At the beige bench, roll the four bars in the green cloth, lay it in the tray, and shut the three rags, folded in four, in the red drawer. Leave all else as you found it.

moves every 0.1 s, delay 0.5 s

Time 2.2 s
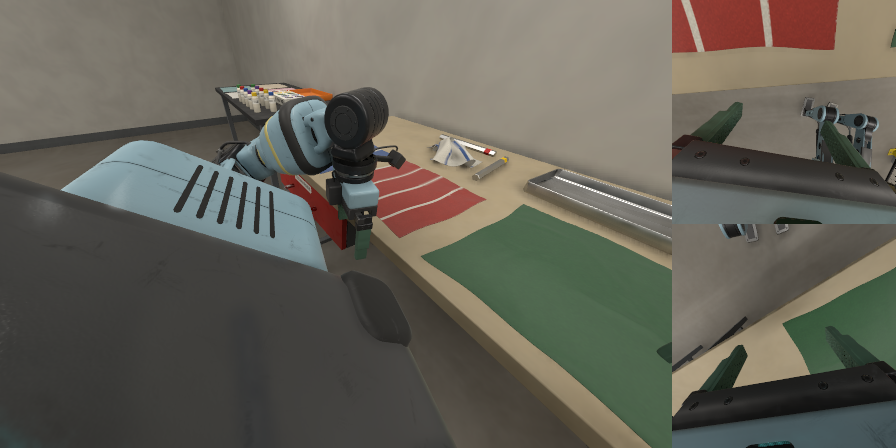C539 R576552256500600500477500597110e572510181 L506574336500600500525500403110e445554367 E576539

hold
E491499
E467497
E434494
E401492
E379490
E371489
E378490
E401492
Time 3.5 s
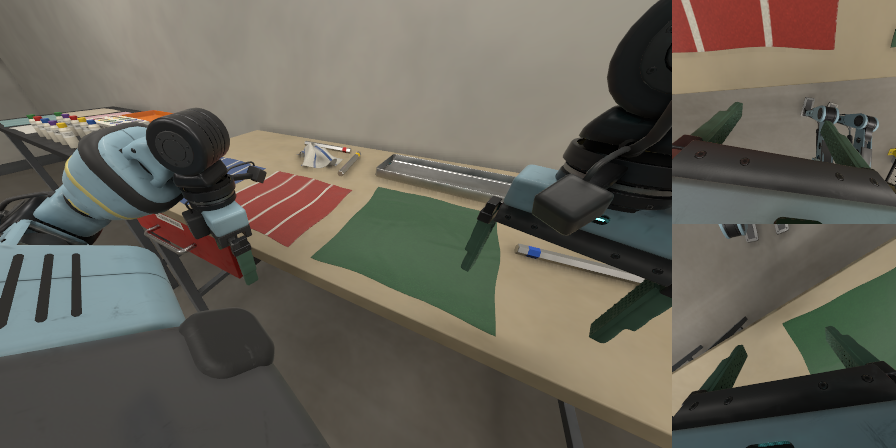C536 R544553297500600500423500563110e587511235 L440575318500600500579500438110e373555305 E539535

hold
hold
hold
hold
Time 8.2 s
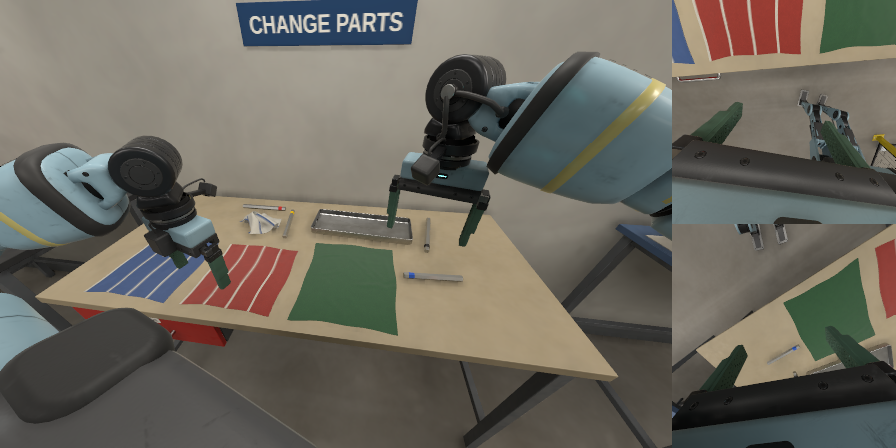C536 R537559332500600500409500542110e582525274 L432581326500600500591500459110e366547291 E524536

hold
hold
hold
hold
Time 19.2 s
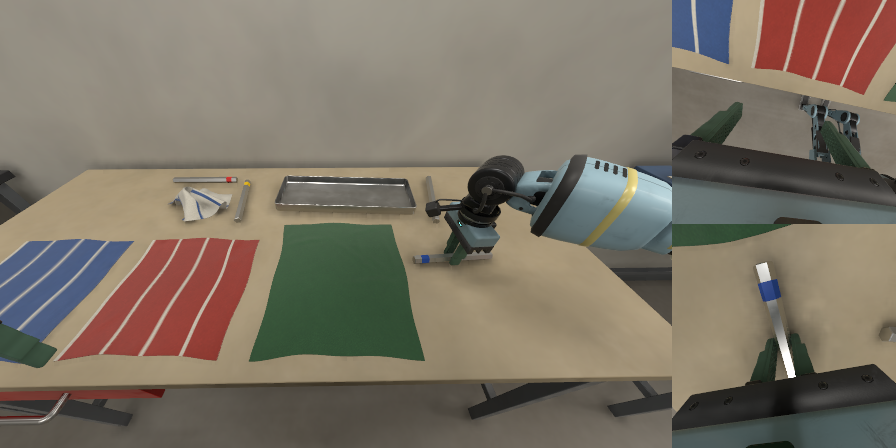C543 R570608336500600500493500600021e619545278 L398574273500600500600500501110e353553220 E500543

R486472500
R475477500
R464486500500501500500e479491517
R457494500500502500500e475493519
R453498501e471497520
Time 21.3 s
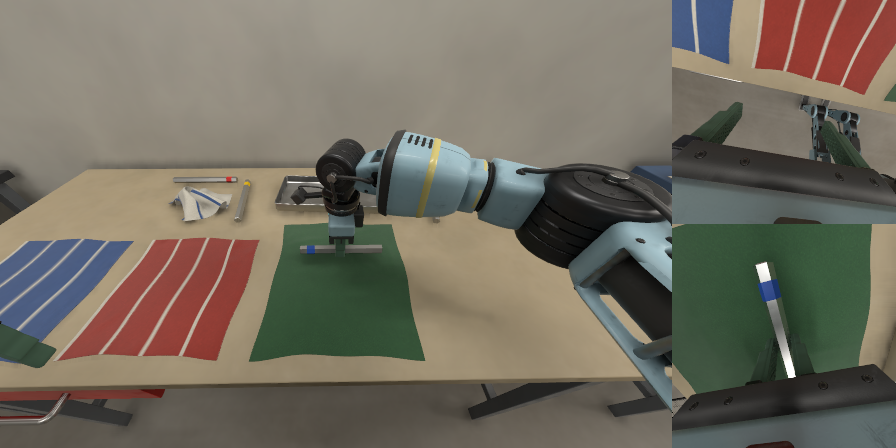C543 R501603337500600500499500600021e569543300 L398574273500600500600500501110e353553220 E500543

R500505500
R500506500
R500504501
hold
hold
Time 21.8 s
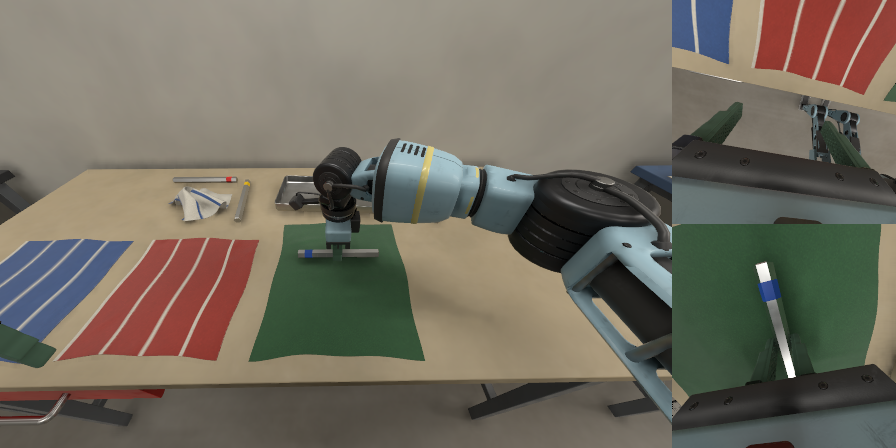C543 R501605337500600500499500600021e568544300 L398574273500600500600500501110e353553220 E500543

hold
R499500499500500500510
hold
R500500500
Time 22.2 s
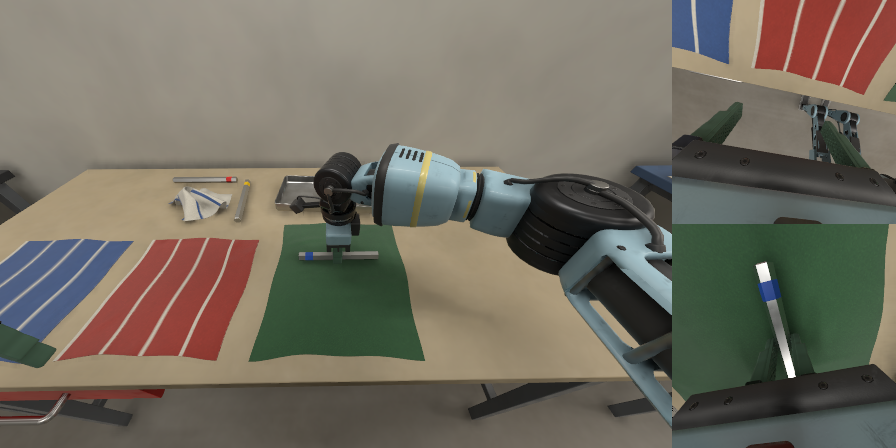C543 R501607337500600500499500600021e568545300 L398574273500600500600500501110e353553220 E500543

hold
hold
hold
R500493500500500500509 L502501504500500500460
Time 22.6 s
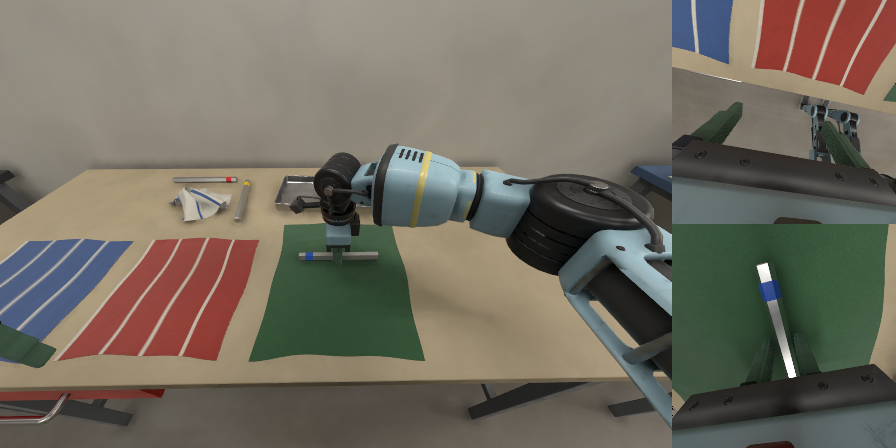C543 R501607337500600500499500600031e568545301 L398574273500600500600500501110e353553220 E500543

R500484500 L504501508500500500460
R501474500 L506502513500499500460
R503469501500501500510 L509503517500498500460
R508471503500505500500 L511504520500498500470
R515479505499509500500 L512504522
R522488508499512500500 L512504524500498500500
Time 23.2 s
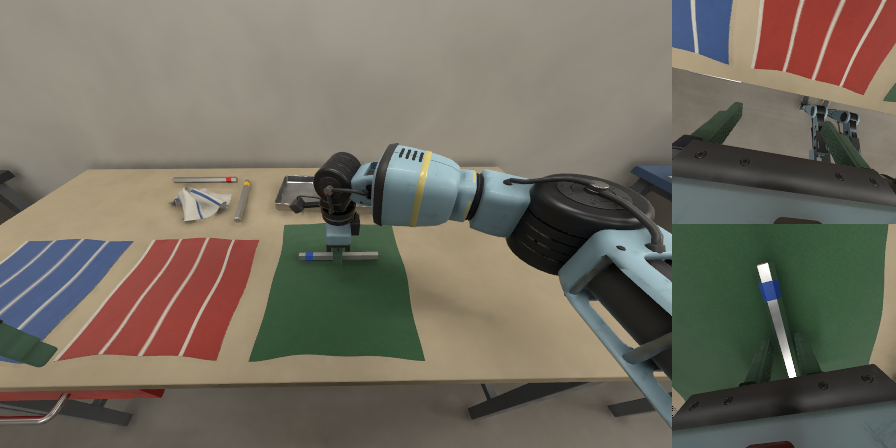C543 R501605337500600500499500600037e568543300 L398574274500600500600500501102e353550221 E500543

R527496509500515500500 L513504524
R530499510500516500500 L513504524501498500500
R530500510500516500500e520495496 L513504524501498499500
R529499511500516500500e518496496 L512504524501498499500
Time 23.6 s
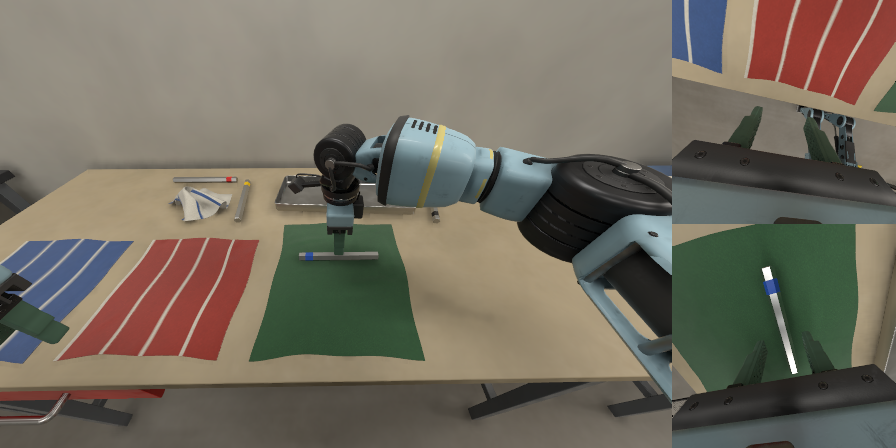C543 R503593338500600500504500600050e571538300 L402576282500600499600500503050e354535226 E500543

R528499510500516500500 L511504524500498500500
R529500510500516500500 L512504524500498500500
R530500510500516500500 L513504524501498500500
R529499510500516500500 L512504523501498500500
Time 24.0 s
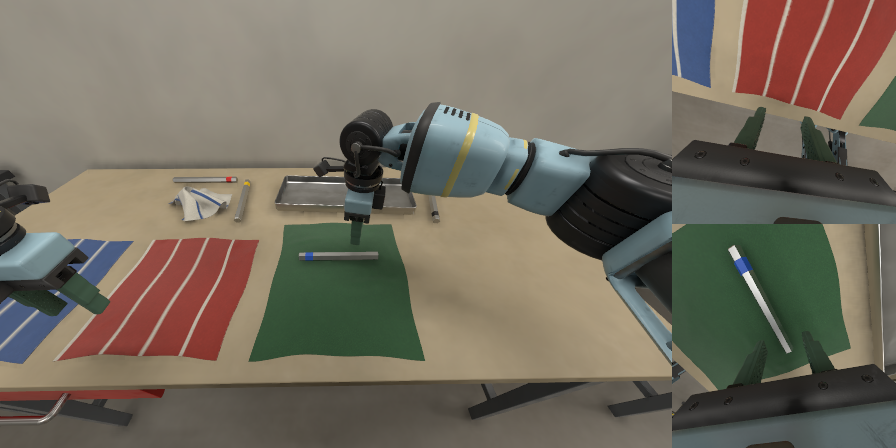C543 R515591342500600500527500596050e580536298 L408577292500600500600500506051e358519235 E500543

R529499510500516500500 L512504523
R529500510499516499500 L512504524500498500500
R530500511499516500500 L512504524500498500500
R529499511500516500500 L512504524501498500500
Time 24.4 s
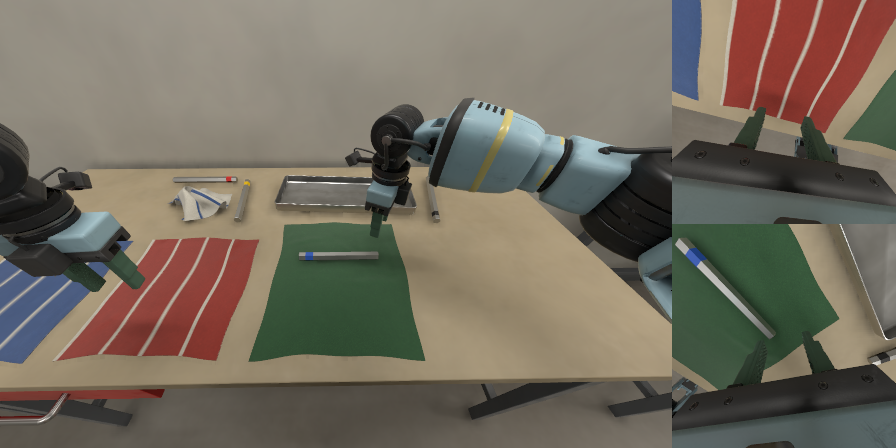C543 R528590347500600500550500587050e588536296 L413579303500600500600500509051e366510246 E500543

R529499510501516500500 L512504523
R529499510500516500500 L512504523500498499500
R529499510500516500500 L512504524500498500500
R528500510500516500500 L512504524501498500500e516504521
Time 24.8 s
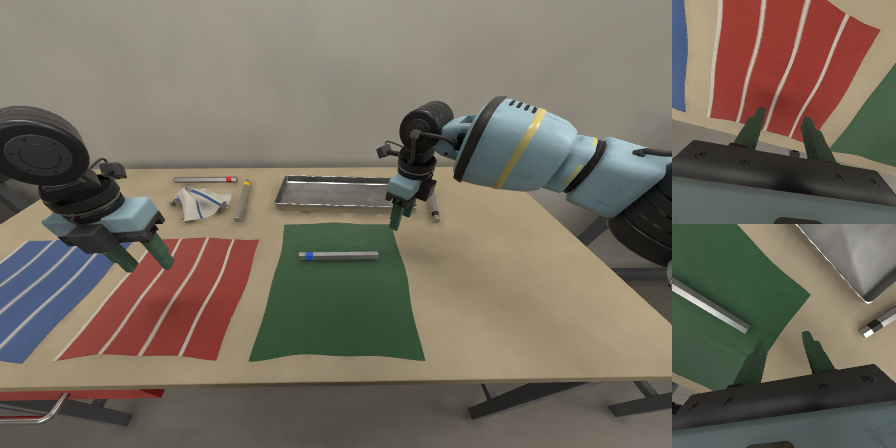C543 R541590351500600499570500572050e594536294 L419581314500600499599501512051e373506257 E500543

R529500511500516500500 L513505524e513509520
R529499510500516500500 L512505524501499500500e512513520
R529499510500516499500 L512504524500498500500e512515520
R529499510500516499500 L512504523500498500500e512516519
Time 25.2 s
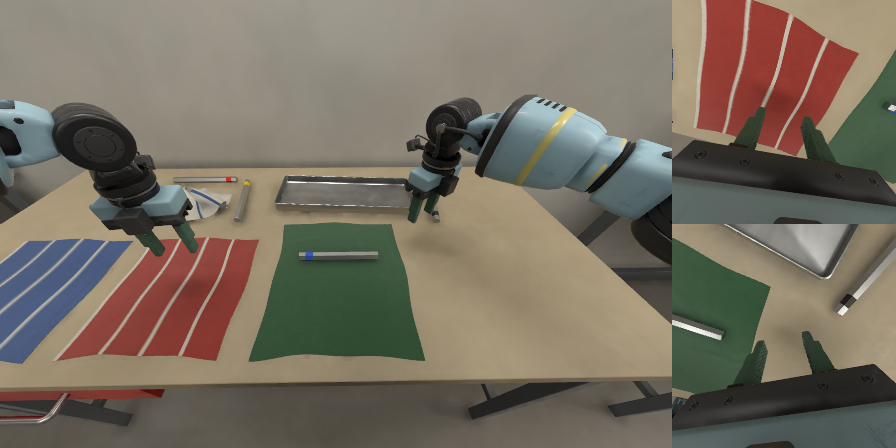C543 R554589356499600500585501552050e598537292 L424583324500600499599500515051e381505266 E500543

R529499510500516500500 L512504523501498500500e512517518
R529500510500516500500 L512504524e514517518
R529499510500516500500 L512504523500498500500e516515517
R525500509500514500500 L511504520e514516515
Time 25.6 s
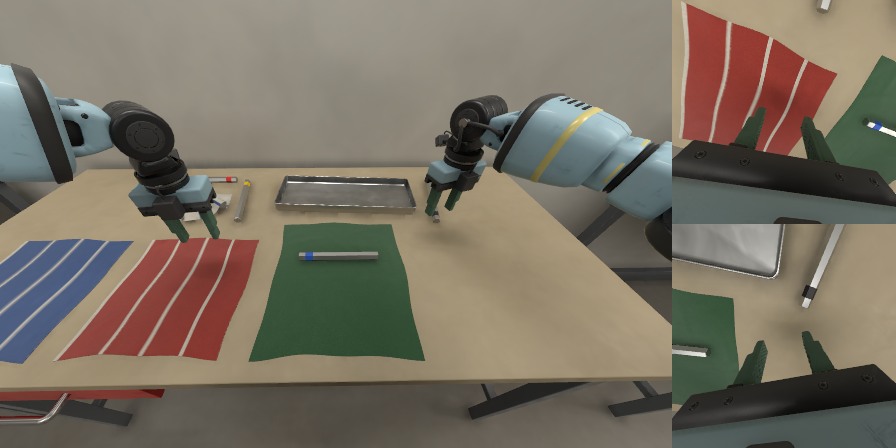C543 R567589360499600500596501529050e601537291 L430585335500600500599500517051e387510276 E500543

R520500508500511500500 L509503517e509520512
R514500505500507499500 L506502512501499500500e504521509
R509500503500504499500 L503502507e501518506
R504499502501502500500
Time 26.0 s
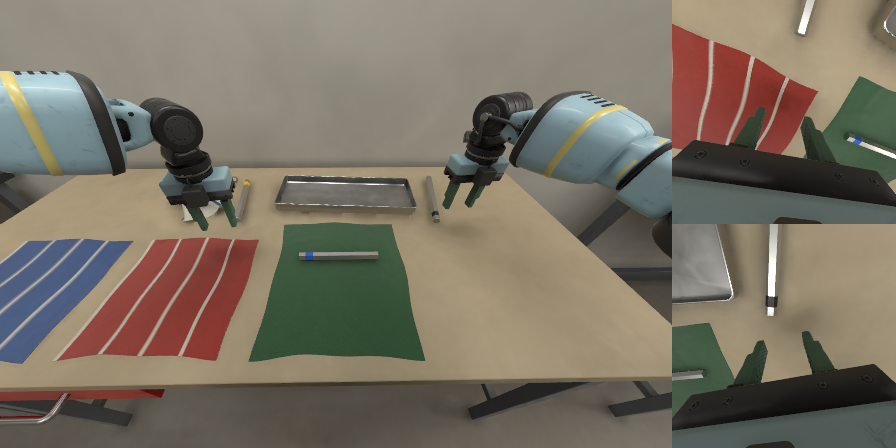C543 R580589364500600500600501505050e601537291 L435587345500600500598500520051e393517284 E500543

L501500501
hold
L500500500
hold
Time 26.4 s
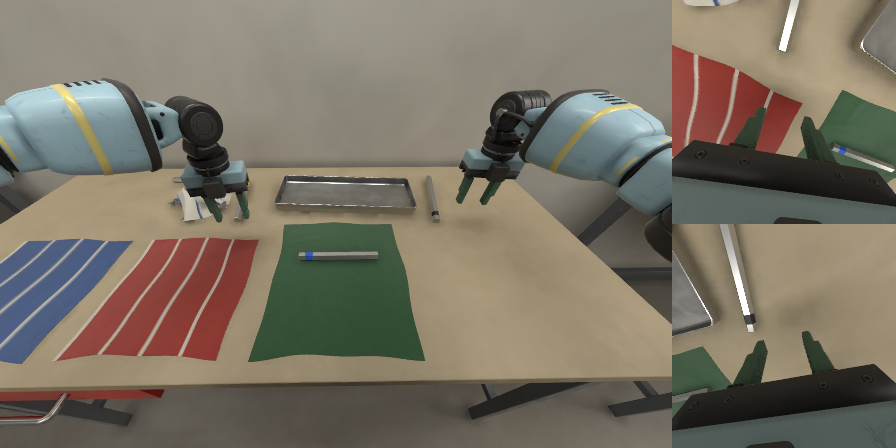C543 R588589367500600499599500490050e600537291 L439588352500600500598500522051e396526288 E500543

B504504498
B512510495
B521517492
B529524490
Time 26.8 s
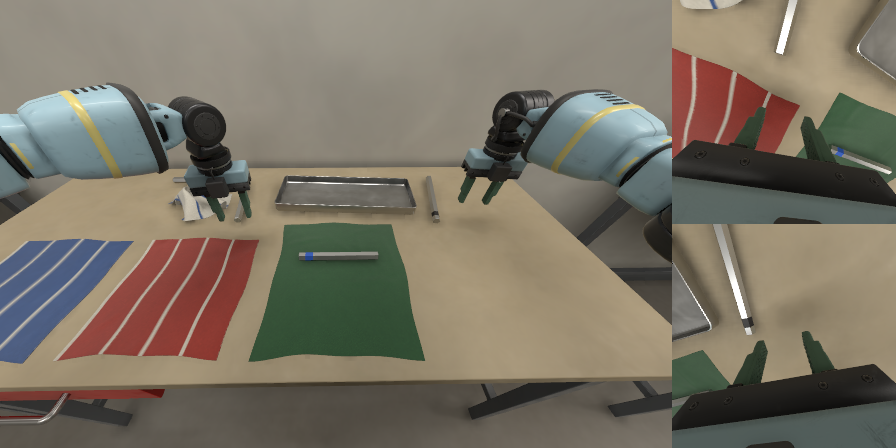C543 R589589368500600500599501489050e600537291 L439588352500600500598500522051e396526288 E500543

B535529488
B538531487
B539532486
B538531486
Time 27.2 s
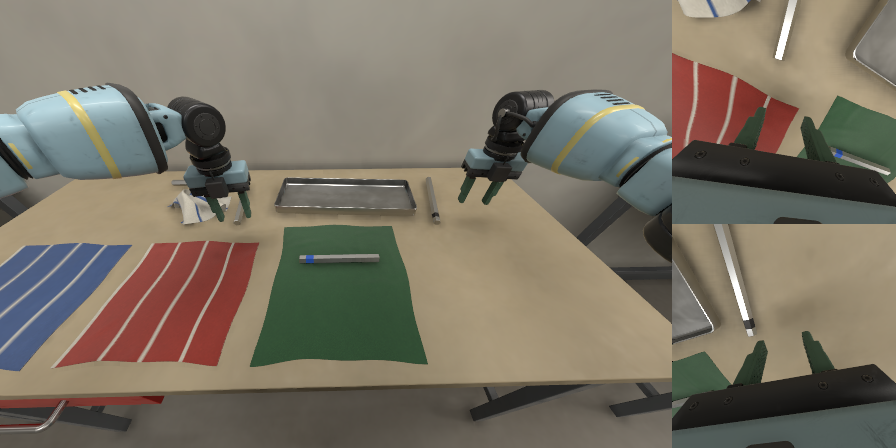C543 R589589368499600501599501489050e600537292 L439588352500600501598500522051e395526289 E500543

B535528487
B529524489
B522519492
B515512495
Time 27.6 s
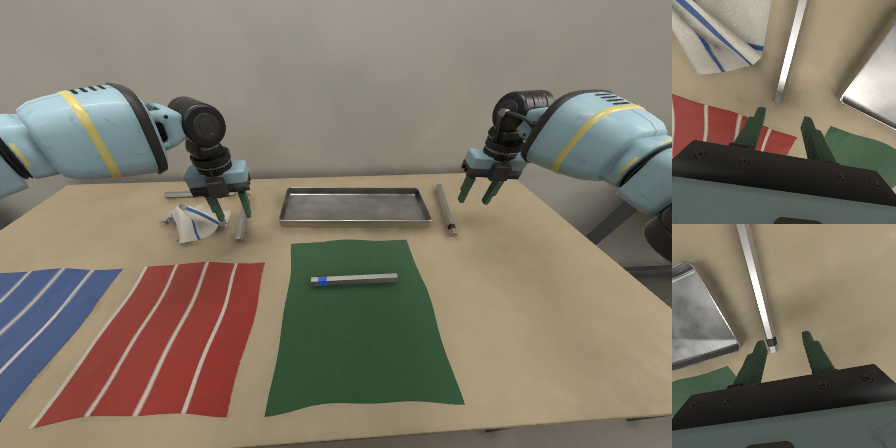C543 R589589368500600500599500489050e600537291 L439588352500600500598500522051e396526288 E500543

hold
hold
R502500498
hold
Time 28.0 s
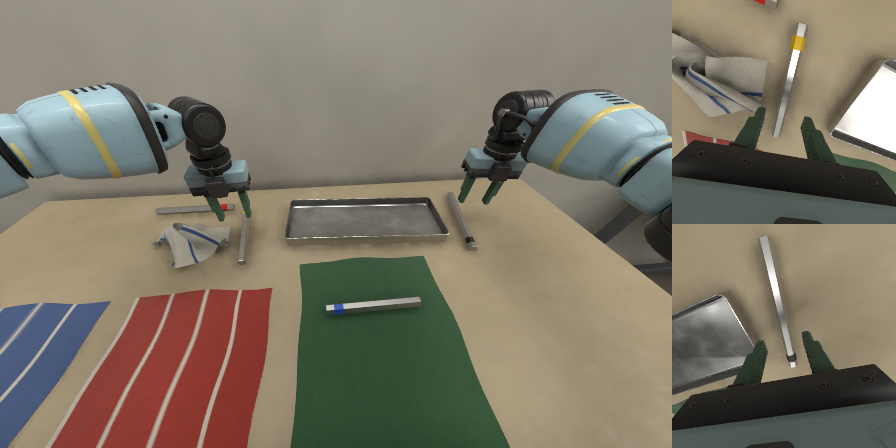C543 R589589367500600500599500489050e600537291 L439589352500600500598500522051e396526287 E500543

hold
hold
hold
hold
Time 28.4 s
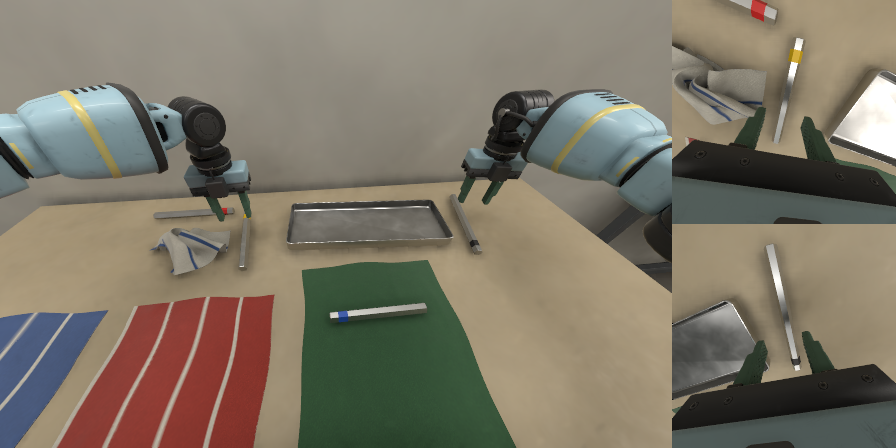C543 R589589368499600500599501489050e600537292 L439588352500600501598500522051e396526288 E500543

R502506501500500500490 L501506500500500500490
R503514503 L502514501e501509503
R505523503e498504501 L503524501e501518504
R505528503e498514502 L503530501500499500500e499524505
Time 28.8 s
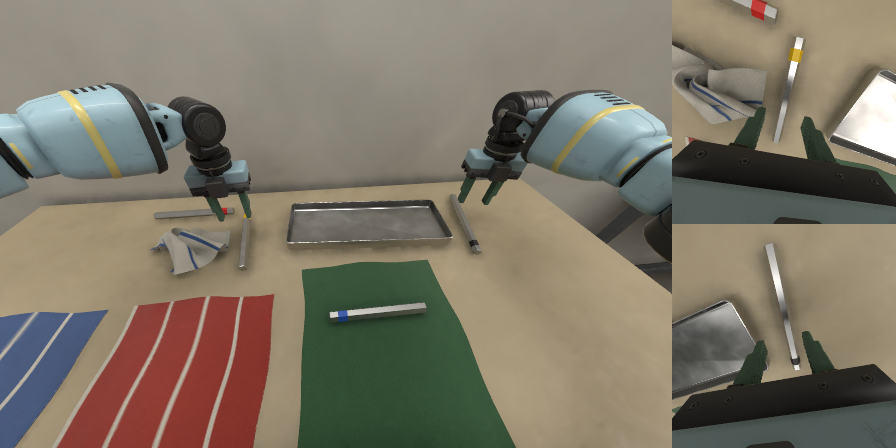C543 R589589367500600500599500489050e600537291 L439588352500600500598500522051e396526288 E500543

R503529502 L502531500e500522503
R501527501 L500527501e500518502
R500519501 L500520501e500514501
R500513500 L500513500e500511501
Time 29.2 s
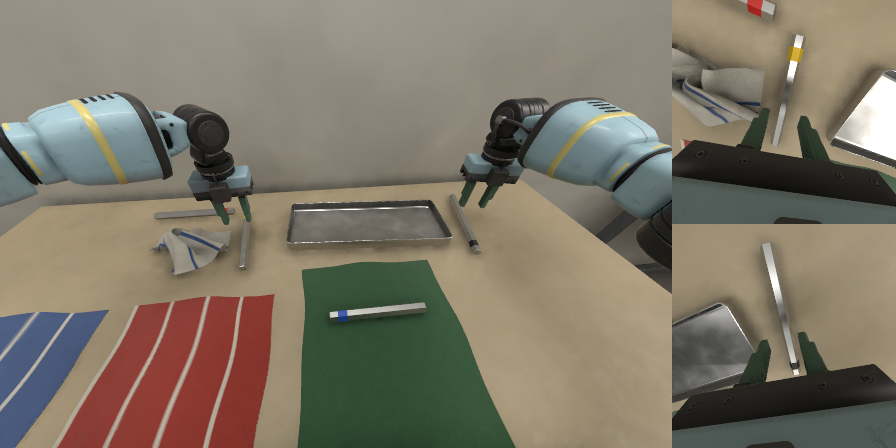C543 R590595368500600500599500489040e599539292 L440594353500600500598500522041e396530289 E500543

R500505500 L500505500e500503500
hold
hold
hold
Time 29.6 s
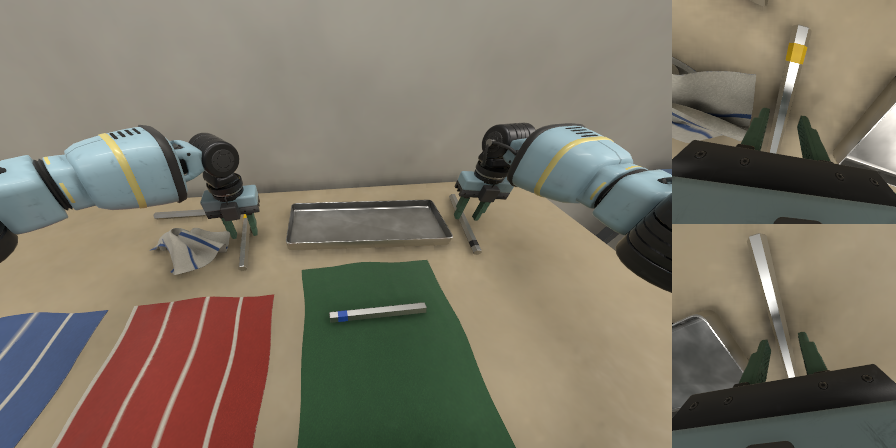C543 R591606369500600500599500489040e598545292 L440606353500600500597500523041e396539290 E500543

R500500500500500499460 L500500500500500500460
hold
R500500500500500500500
hold
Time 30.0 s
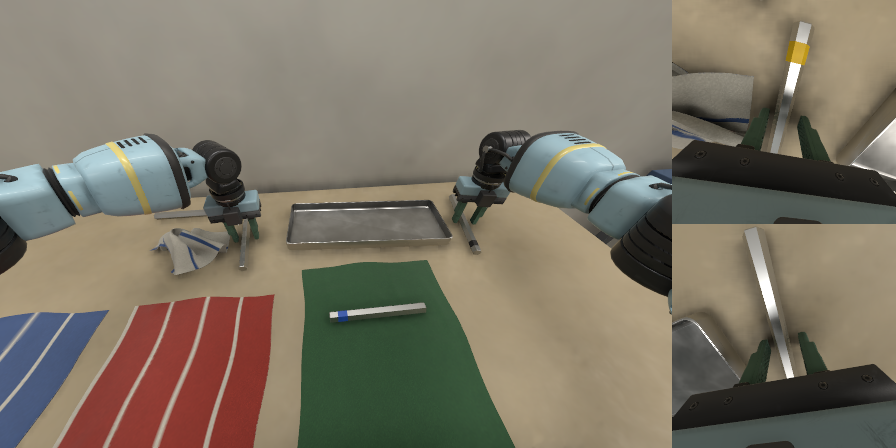C543 R591608369500600500599500489040e598546292 L440608353500600500597500523041e396540290 E500543

hold
hold
hold
hold
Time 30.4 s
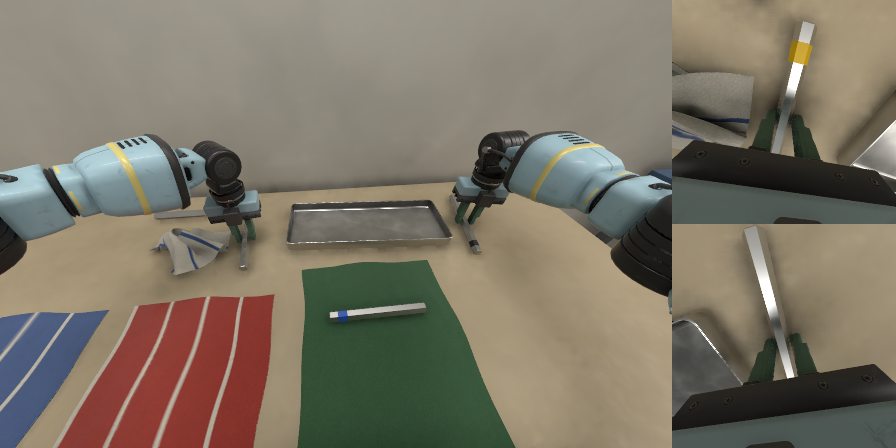C543 R591608369500600500599500489021e598546292 L440608353500600500597500523021e396540290 E500543

R500493500 L500495500
R500485500 L500490499
R500474499 L500483499
R501467497 L500477499
R503467494500502500500 L500473498
R504473489499504500500 L499472496
R507483483499509500500 L497473494
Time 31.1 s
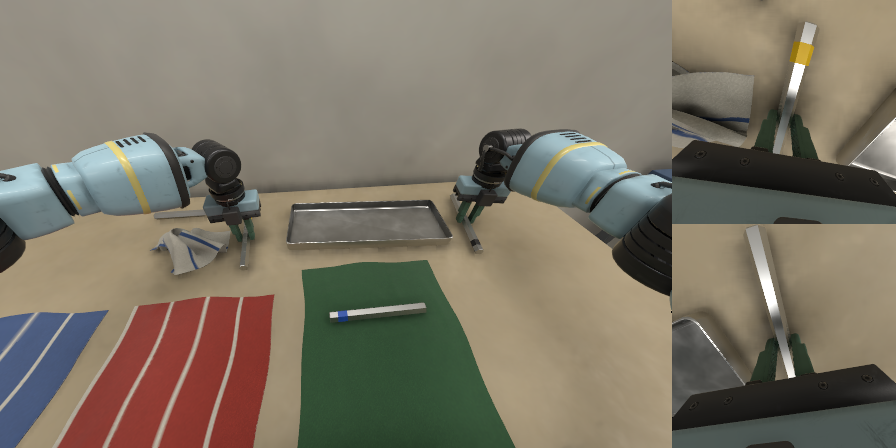C543 R591605369500600500599500489021e599545292 L440606352500600500597500523021e396539290 E500543

R509492477500513500500 L495474491e492491495
R511497473500514501500 L494475489
R511499472500515501500 L492476487
R511499473499515500500 L491477486
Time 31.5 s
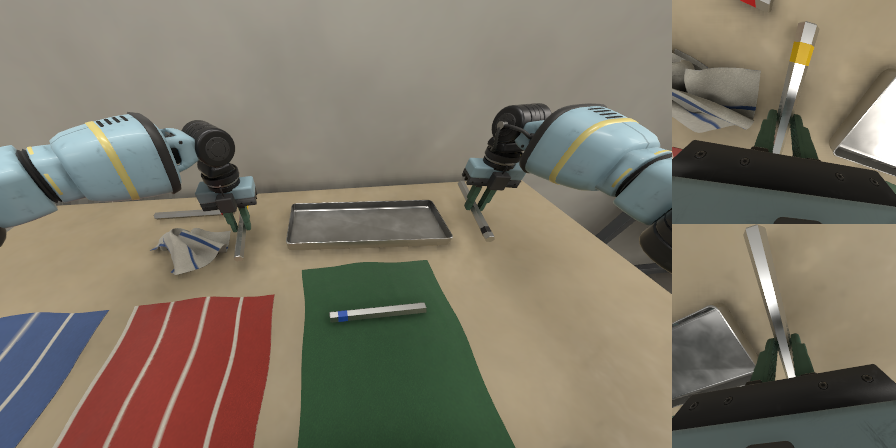C543 R592592366500600500599500486021e603538290 L440595352500600500597500523021e395533289 E500543

R510499473499515500500 L490478485
R510499473500515501500 L490477485
R511499473500514501500 L491477485
R510499477499512500500 L492480487
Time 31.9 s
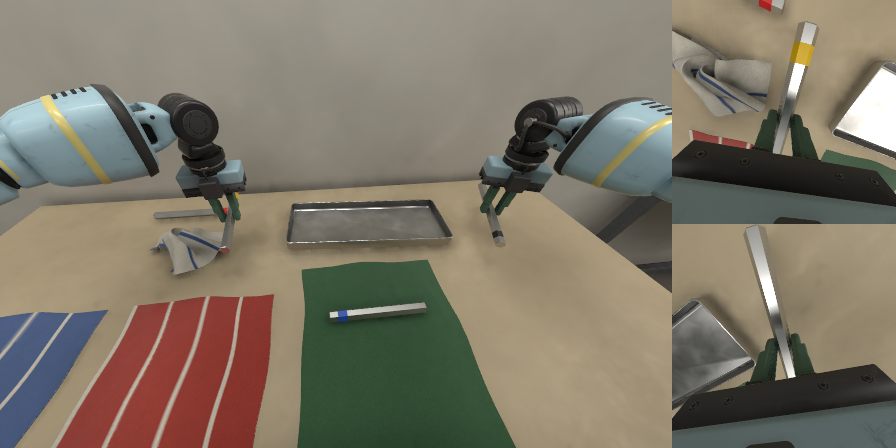C543 R597590355500600501594500465021e616537280 L437583347500600501597500523021e390528285 E500543

R507500482499510500500 L493484490
R505500487500508500500 L495489493
R503499491500505500500 L497494496e497501498
R502499496 L499496498
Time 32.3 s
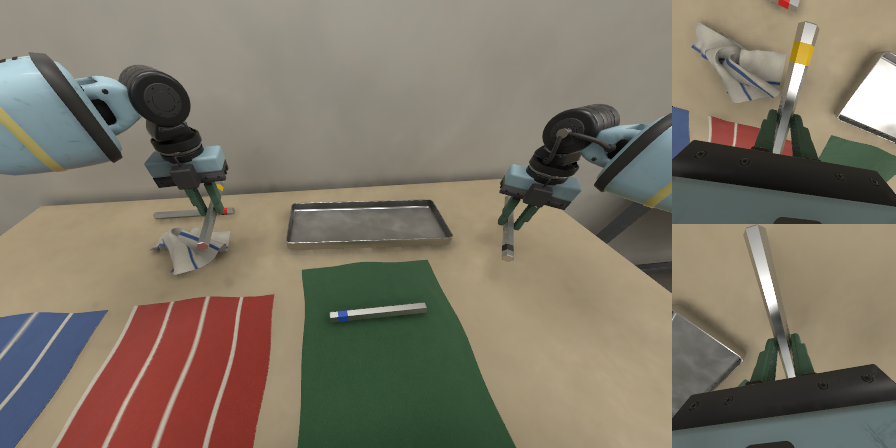C543 R601589343500600500583500445021e626538270 L433574340500600501597500523021e385524280 E500543

hold
hold
L500500500
hold
